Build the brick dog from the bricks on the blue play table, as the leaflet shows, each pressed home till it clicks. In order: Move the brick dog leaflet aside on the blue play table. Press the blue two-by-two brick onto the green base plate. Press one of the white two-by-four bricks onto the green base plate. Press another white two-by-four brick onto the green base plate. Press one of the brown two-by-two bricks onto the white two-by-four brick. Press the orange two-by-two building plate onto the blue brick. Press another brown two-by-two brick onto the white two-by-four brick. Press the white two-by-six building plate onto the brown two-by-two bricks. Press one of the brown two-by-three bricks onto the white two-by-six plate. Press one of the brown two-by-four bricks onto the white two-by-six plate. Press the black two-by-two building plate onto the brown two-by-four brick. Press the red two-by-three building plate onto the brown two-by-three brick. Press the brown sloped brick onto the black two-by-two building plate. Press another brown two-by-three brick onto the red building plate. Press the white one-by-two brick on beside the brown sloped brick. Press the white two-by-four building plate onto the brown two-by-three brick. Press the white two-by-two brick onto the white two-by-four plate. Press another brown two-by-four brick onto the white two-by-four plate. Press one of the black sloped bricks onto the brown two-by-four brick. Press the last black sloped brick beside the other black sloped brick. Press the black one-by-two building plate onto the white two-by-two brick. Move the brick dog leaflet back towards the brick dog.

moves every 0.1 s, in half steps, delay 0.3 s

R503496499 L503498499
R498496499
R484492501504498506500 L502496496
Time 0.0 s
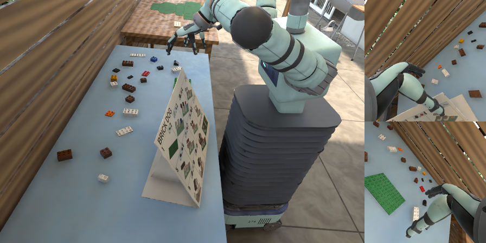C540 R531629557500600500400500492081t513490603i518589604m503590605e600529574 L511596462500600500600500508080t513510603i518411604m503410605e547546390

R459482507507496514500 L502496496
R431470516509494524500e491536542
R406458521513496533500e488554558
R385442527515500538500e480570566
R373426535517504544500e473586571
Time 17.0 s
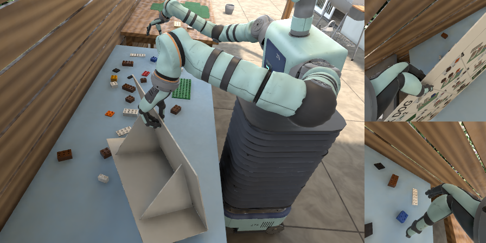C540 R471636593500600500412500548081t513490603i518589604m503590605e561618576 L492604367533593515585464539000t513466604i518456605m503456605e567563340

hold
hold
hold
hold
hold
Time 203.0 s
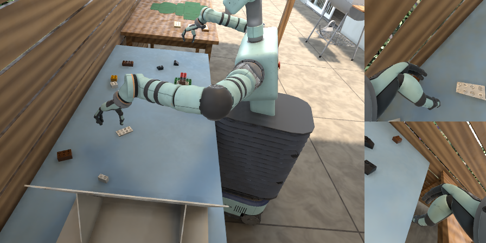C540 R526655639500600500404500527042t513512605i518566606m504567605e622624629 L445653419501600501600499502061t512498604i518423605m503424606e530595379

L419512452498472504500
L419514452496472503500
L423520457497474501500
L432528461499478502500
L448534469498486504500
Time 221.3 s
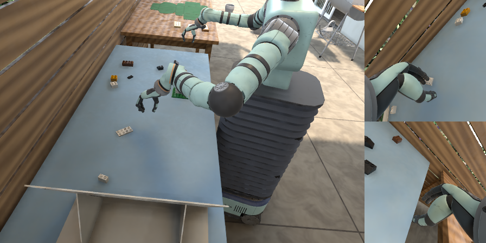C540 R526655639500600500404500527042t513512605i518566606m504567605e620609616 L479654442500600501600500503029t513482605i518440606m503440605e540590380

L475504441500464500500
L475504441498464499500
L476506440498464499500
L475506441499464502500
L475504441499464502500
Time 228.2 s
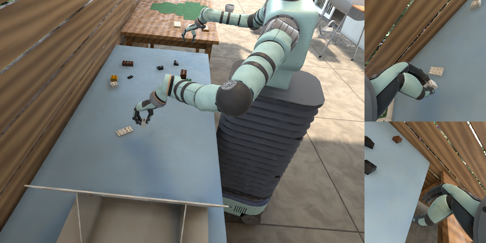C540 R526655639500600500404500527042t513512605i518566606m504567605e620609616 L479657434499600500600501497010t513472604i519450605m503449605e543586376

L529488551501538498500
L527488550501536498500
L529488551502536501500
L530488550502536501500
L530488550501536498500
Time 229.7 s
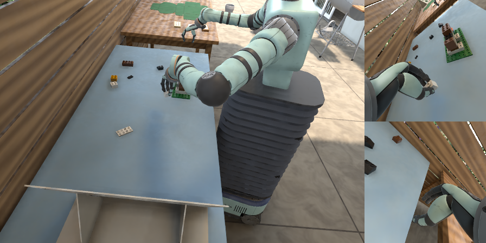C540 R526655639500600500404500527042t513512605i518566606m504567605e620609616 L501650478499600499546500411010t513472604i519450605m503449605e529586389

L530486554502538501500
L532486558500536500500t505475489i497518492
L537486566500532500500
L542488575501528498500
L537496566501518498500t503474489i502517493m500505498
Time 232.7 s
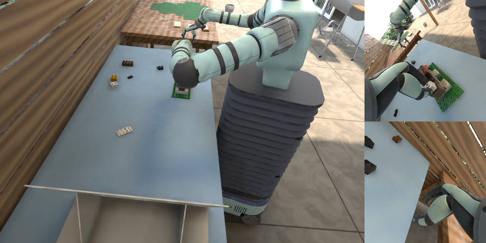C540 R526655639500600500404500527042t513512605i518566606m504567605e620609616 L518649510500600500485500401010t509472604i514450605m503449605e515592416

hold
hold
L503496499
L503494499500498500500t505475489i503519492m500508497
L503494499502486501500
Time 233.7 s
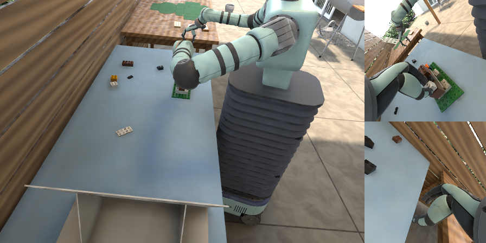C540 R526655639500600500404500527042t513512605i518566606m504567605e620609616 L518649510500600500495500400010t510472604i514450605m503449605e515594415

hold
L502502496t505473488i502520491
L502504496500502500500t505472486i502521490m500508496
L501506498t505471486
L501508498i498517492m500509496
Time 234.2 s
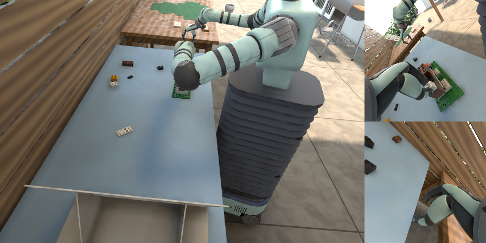C540 R526655639500600500404500527042t513512605i518566606m504567605e620609616 L518650511500600500496500400010t510472604i514450605m503449605e516594415

L502508496
L504508497t504471486i496515493m500508497
L504508497t504471486i493512495
hold
Lt506471486i498517492
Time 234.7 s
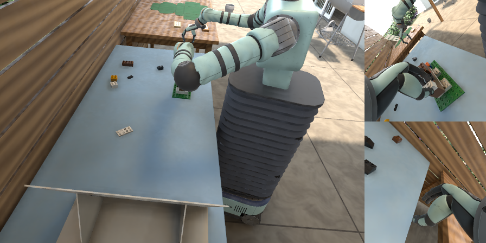C540 R526655639500600500404500527042t513512605i518566606m504567605e620609616 L518651511500600500496500400009t512473604i524452605m503450605e516595415

hold
L498506499
L500500500
L501496498t504478491i498513495m501506498
L501496498t501492498i499505499m500502500
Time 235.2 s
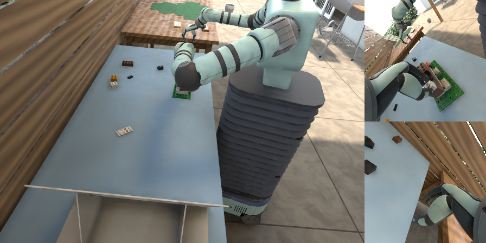C540 R526655639500600500404500527042t513512605i518566606m504567605e620609616 L518651510500600500495500400009t511472604i519451605m502449605e516595415

Lt500501500i500499500m500499500
Lt500501500
Lt500502499i500499499m500498499
Lt500502500i500498500m500498500
Lt501505500i500494500m500494500
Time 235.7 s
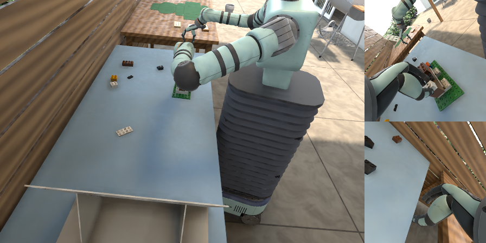C540 R526655639500600500404500527042t513512605i518566606m504567605e620609616 L518651511500600500495500400013t511474604i519449606m502448606e516594415

Lt501505500i500493500
Lt501504500i499495500m501496500
Lt501502500
L501496498
L501486498
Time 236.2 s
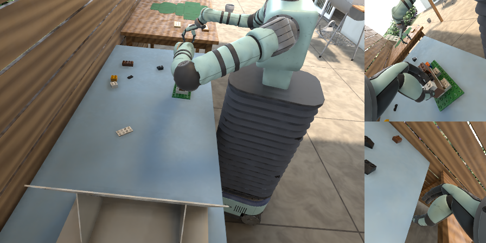C540 R526655639500600500404500527042t513512605i518566606m504567605e620609616 L518651510500600500495500400023t512479604i519443605m502442605e516594415

L502474496
L499462493
L491454487500498500500
L476466471500494500500
L463486451498488499500
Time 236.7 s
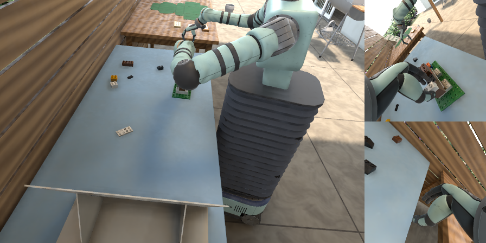C540 R526655639500600500404500527042t513512605i518566606m504567605e620609616 L518647510500600500495500400026t512480604i518442605m503442605e515591414

L452508437498484499500
L444522431498480499500
L445530434498480499500
L450534438498482499500
L460532450498486499500
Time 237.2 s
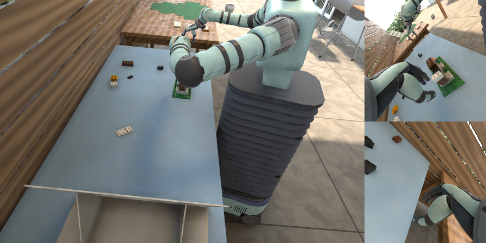C540 R526655639500600500404500527042t513512605i518566606m504567605e620609616 L508644499500600499505499400026t512480604i518442605m503442605e518586403

L472528462500490500500
L483522476
L493514488
L498506495
hold
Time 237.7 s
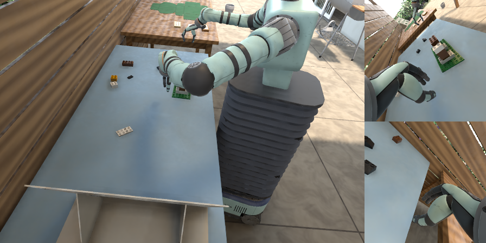C540 R526655639500600500404500527042t513512605i518566606m504567605e620609616 L497653485502600499519498402026t512480604i518442605m503442605e523587397

hold
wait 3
Lt500503501i499495501m501503498
Lt500512502i498485502m501514489
Lt500523501i496478501m501520475
Lt500526498i496475497m501517466
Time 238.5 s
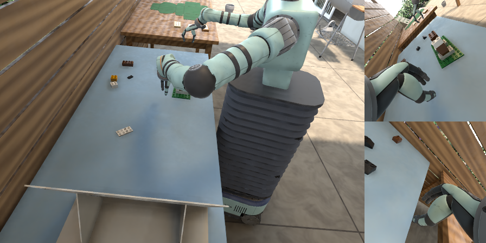C540 R526655639500600500404500527042t513512605i518566606m504567605e620609616 L496654484501600498519498402026t512481604i518441605m503442605e523587397

Lt501520497i497482496m501509469
hold
hold
Lm500500497
Lm500500498
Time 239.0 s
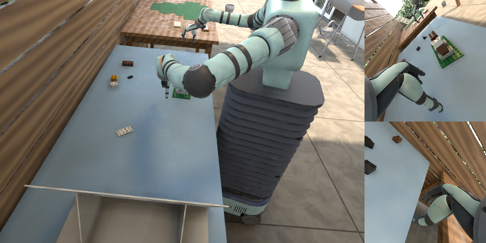C540 R526655639500600500404500527042t513512605i518566606m504567605e620609616 L496654484501600498519498402057t513508604i513415605m505463566e523587397

L500498496t500492501i500504501
L493500488t500489497i500510494
L483502476500496500500t500485492i500511491
L467508458500492500500t500487487i500508489
L452514442498486499500t500489489i500507489
L444518431498480499500t499497499i500502499
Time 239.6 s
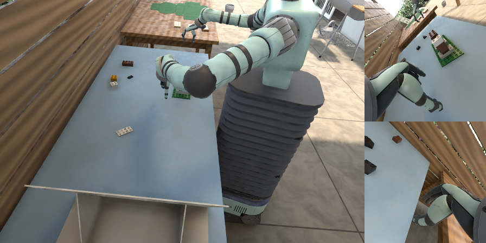C540 R526655639500600500404500527042t513512605i518566606m504567605e620609616 L494655482502600498520498402042t513499602i513425603m505463562e523587395

L438520426498478499500t499502500i500499499
L437522423498476499500t500498498i500503498
L439522424498476499500t500498496i500503496
L439522424498476499500
L439520424498476499500t500498499i500502498
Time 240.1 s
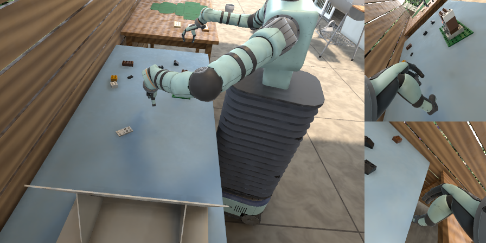C540 R526655639500600500404500527042t513512605i518566606m504567605e620609616 L479661463504600498537496407033t513492594i513429594m505463562e527586391

L440520427498478499500i500501500
L443518433498480499500t500499500
L454516443497486501500
L467512458499492502500
L478506472
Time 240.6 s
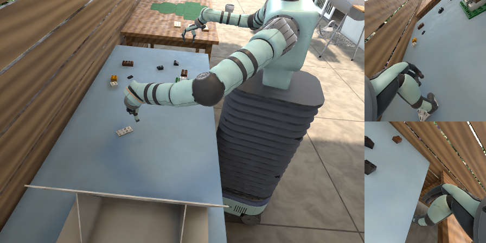C540 R526655639500600500404500527042t513512605i518566606m504567605e620609616 L461667441507600498557494418027t513488591i513433592m505463562e528591391

L488502483
hold
hold
L502498501
hold
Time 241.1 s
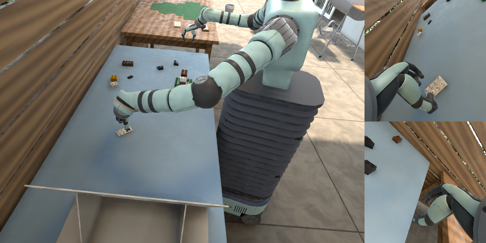C540 R526655639500600500404500527042t513512605i518566606m504567605e620609616 L457669436506600498559495419027t513488591i513433592m505463562e528594393

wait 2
L503496499500498500500
L503500499
L502508501500500500500
L502516501
L502524501
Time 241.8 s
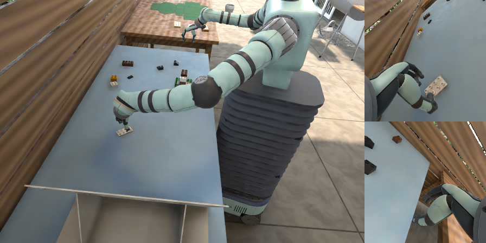C540 R526655639500600500404500527042t513512605i518566606m504567605e620609616 L457669436506600497559494420027t513488591i513433592m505463562e528594393

L502528501
L502526501
L503520499t500496500i500504500
L503514499t501495500i501505500
L503508499i501505500
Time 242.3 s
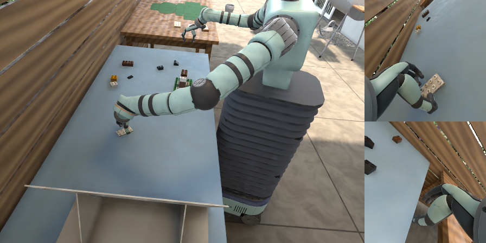C540 R526655639500600500404500527042t513512605i518566606m504567605e620609616 L457676436506600498559494420027t513488591i513433592m505463562e528599397

L503502499i501505500
Li500505501
Lt500499500i500504501
Lt499504500i500504501
Lt499501500i500501500
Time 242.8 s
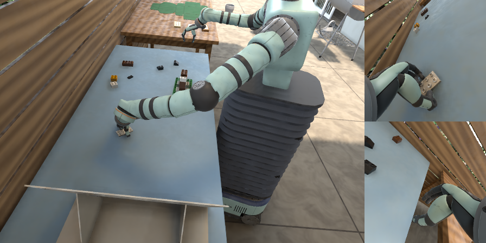C540 R526655639500600500404500527042t513512605i518566606m504567605e620609616 L457679436506600498559495420019t514483591i514439591m505463562e528600398

Lt500497499i500503499m500500498
L504496497t501492498i501505498m500500497e495492502
L503484499
L506470505500502500500i501506499m500500497
L519458525500506500500t500494499i501507498
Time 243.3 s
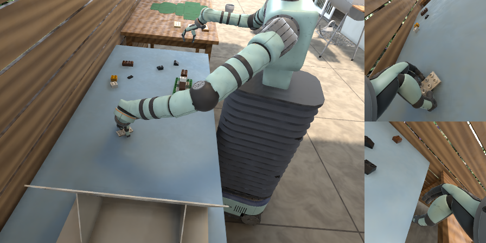C540 R526655639500600500404500527042t513512605i518566606m504567605e620609616 L457679436506600498559494420017t514483590i514442591m505463561e527600398

L532452544500514500500m500500497
L540458555501526498500
L541466557500534496500
L539472554500536496500m500500498
L534476549499538497500
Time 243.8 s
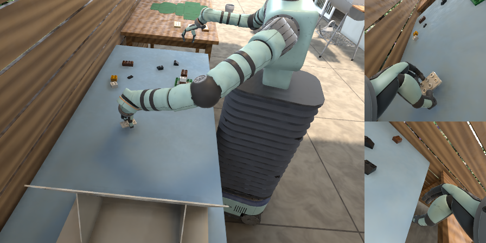C540 R526655639500600500404500527042t513512605i518566606m504567605e620609616 L462669444506600497550494414016t514482591i514443591m505463557e527593393

L533476547501538498500
L534476545502538496500m500500498
L533476547500538496500
L533478547499538497500
L534478545499538497500m500499499e480494528
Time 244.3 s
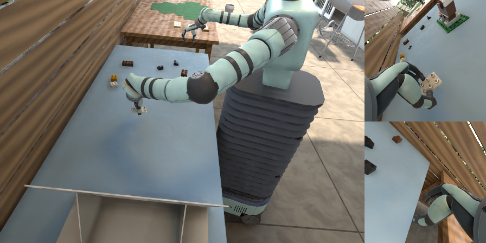C540 R526655639500600500404500527042t513512605i518566606m504567605e620609616 L471663458506600494517493402016t514482592i514443591m505463555e525592397

L532476544499538497500
L531476546499538497500
L534478545498536499500
L534478545498536499500
L532476544499536497500
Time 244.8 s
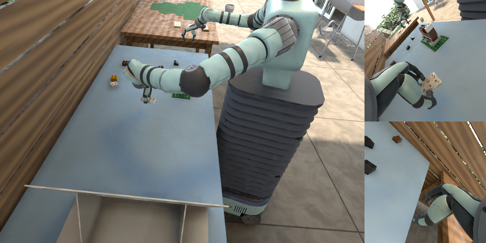C540 R526655639500600500404500527042t513512605i518566606m504567605e620609616 L480657471506599491480492402017t514482592i514443591m505462553e519591404

L534476545499538497500
L534478545498538499500
L534478545496536498500
L534476545496536498500
L534476545498538499500
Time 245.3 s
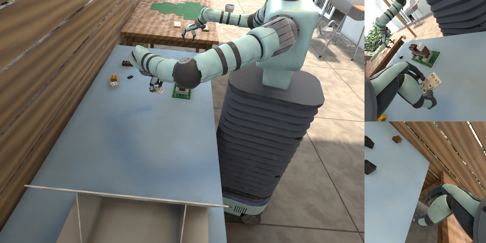C540 R526655639500600500404500527042t513512605i518566606m504567605e620609616 L488652484503599487447491415017t514482592i514443591m505462553e514590414

L532478544498538499500
L532478544498536499500
L534478545498536499500
L535478543498536499500
L535480543498536499500
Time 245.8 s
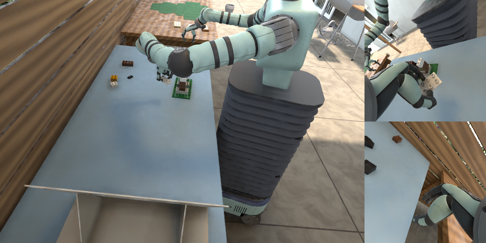C540 R526655639500600500404500527042t513512605i518566606m504567605e620609616 L497647497499599485421489439017t514482592i514443591m505462553e510588428

L534480545497538501500
L534482545497538501500
L535484543498536499500
L536484546498536499500
L537488549497538501500
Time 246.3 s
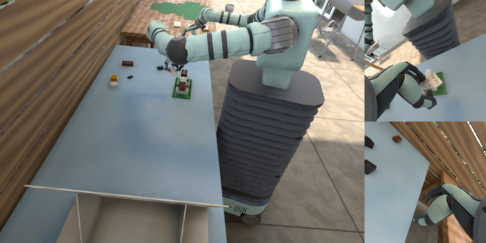C540 R526655639500600500404500527042t513512605i518566606m504567605e620609616 L505642510493598484405488471017t514482592i514443591m505462553e509586445

L539496552499536502500
L545508559499530502500
L543522558499522502500
L532538540501512503500
L517544519502504501500t499494497
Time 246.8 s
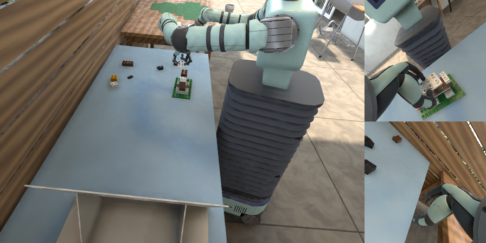C540 R526655639500600500404500527042t513512605i518566606m504567605e621609616 L515641525488598485401488504017t514482592i514443591m505462553e513584466

L506534505
L503520499502500501500
L502508496
hold
hold
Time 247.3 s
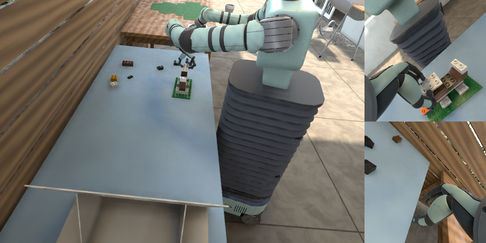C540 R526655639500600500404500527042t513512605i518566606m504567605e620609616 L520651531487598485401488510017t513482592i514442592m505462553e519590474

hold
hold
L500498500497498501500
L497500501496498503500
L499502502496498503500
L500502500497498501500
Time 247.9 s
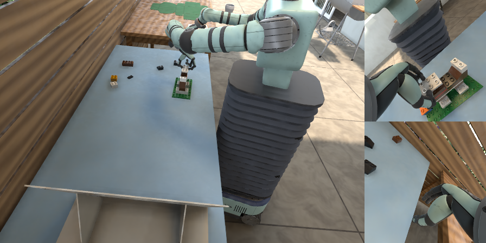C540 R526655639500600500404500527042t513512605i518566606m504567605e620609616 L519651532486598485401488509017t513482591i514442592m505462553e520590475

L501502498
L501504498
L501504498
L502502496
hold
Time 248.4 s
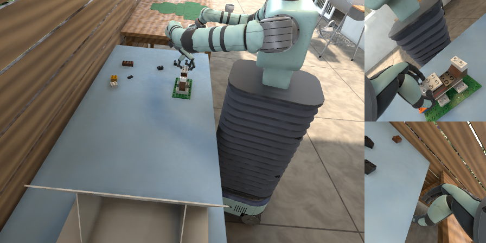C540 R526655639500600500404500527042t513512605i518566606m504567605e620609616 L519653532486597483401487508017t513482591i514442592m505462553e521591477

hold
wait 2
L501502498t500493497i502509497
L501504498t501487495i503514494m500500501
Lt501484493i503517492
hold
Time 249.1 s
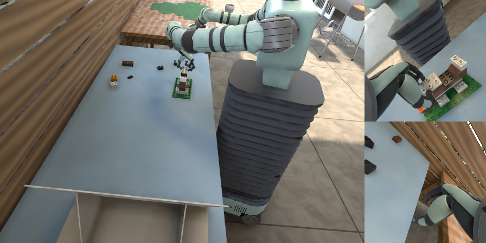C540 R526655639500600500404500527042t513512605i518566606m504567605e620609616 L519653532486597483401487509017t513482591i514442592m505462553e521591477

L500498496t500482492i502518491m500500499
L500494496t501486495i502514494
L502494496t500495498i501505498m500500499
Lt501501500i501500500m500500501
Lt500502500i500499500m500500501
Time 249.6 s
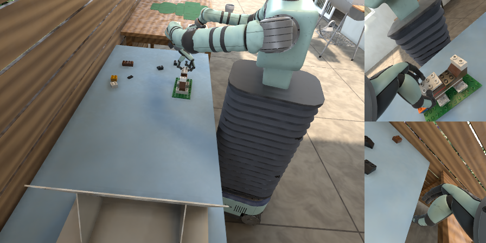C540 R526655639500600500404500527042t513512605i518566606m504567605e620609616 L519653532486597483401487509017t513482591i514442592m505462553e521591477

Lt500503500i500498500
Lt500503500i500497500
Lt500505500i500493500m500500501
Lt500504499i499493499m500501504
Lt500502499m500501506
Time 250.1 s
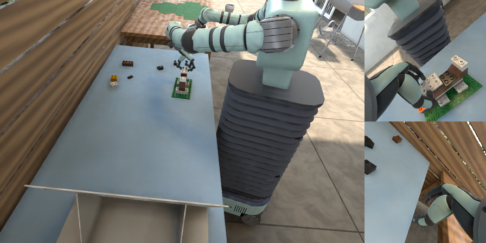C540 R526655639500600500404500527042t513512605i518566606m504567605e621609616 L519653532486597483401487509020t514484592i515441592m505462554e521591477

Lm500501506
L502496496m500500505
L502490496i499500500
L502484496
L500482491m500500501
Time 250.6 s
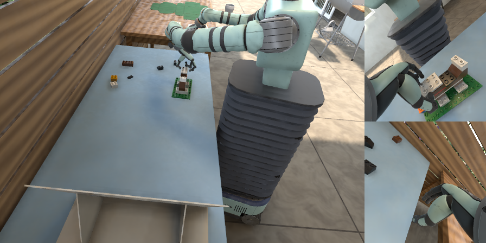C540 R526655639500600500404500527042t513512605i518566606m504567605e620609616 L519653532486597483401487509026t514487591i514434591m505463560e521591477

L499484484e486486487
L498488486
hold
L502496496
Lt500497500i500502500
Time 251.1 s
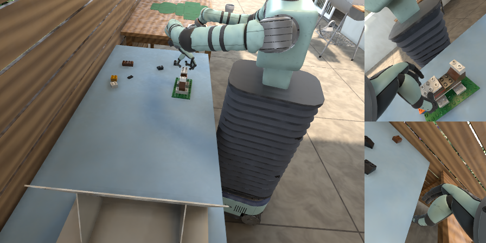C540 R526655639500600500404500527042t513512605i518566606m504567605e620609616 L519650530485597483401487509026t514487591i513434591m505463562e518588474

Lt501492500i501508501
Lt501488500i501512501
Li502512500
Li501511500
Lt500496500i501506500
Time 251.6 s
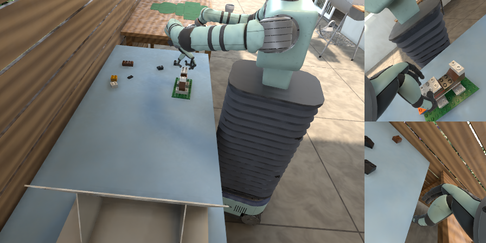C540 R526655639500600500404500527042t513512605i518566606m504567605e621609616 L519650530486597483401487509017t514481591i514440592m505463562e518588474

Lt500496500i500505500
Lt500495500
Lt500501499i501506498
Lt500502500i500501500
Lt500498500
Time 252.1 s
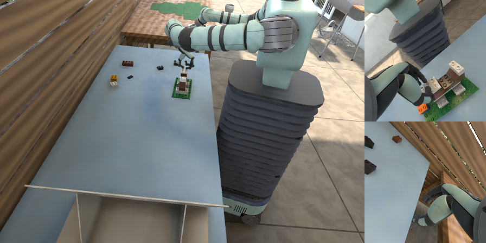C540 R526655639500600500404500527042t513512605i518566606m504567605e621609616 L519650530486597483401487509002t515472591i515451592m505463562e518588474

Lt501495498i501504498m500500499
L502498496t500498500i500499500m500500501
L502502496t500498500
L502506496m500500501
L501508498
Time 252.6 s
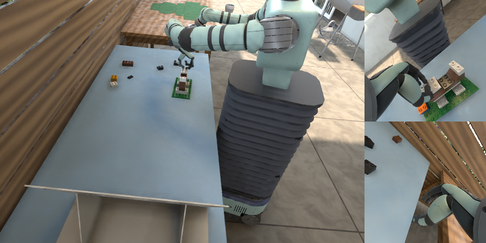C540 R526655639500600500404500527042t513512605i518566606m504567605e621609616 L519650530486597483401487509000t515470590i516455591m505463562e518588474

L501510498
L502510496
L501514498
L499516497
L499518497t499501501i499498502
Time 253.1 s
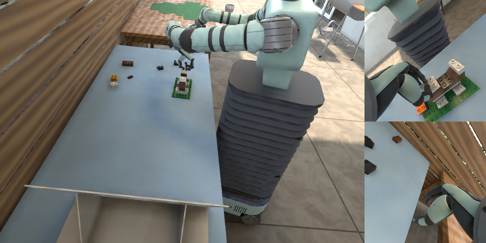C540 R527655639500600500404500527042t513512605i518566606m504567605e620609616 L519652530486597483401487508000t515469590i516452591m505463563e519590475

L499518497t499500500i499498502m500500499
L497518496t500497500i500500502m500500498
Lt500495499i500501502m500500497
Lt500494498i500503501
L500516496m500500497
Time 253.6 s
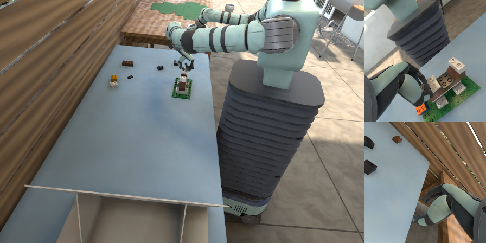C540 R527655639499600500404500527042t513512605i518566606m504567605e620609616 L519653530486598483401487508000t515468588i516455587m505463562e520591475

Lt500496500i500501502m500500497
L500514496i500500502m500500498
L498504495t500499501i499498503m500501500
L498494495t499503502i498494504m500500502
L501484494t499507503i498492505
L502472490500498500500t499506502m500500502
